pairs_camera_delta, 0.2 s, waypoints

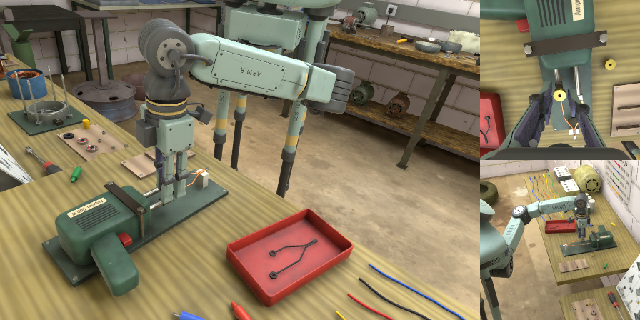R -132 46 588, -11 84 53, -64 -47 61, 27. Camera 1336, 11 -84 -53

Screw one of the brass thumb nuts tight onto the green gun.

position x=+0 y=+1 z=-1 rotation rx=+2.6 ry=-20.6 rz=-13.1
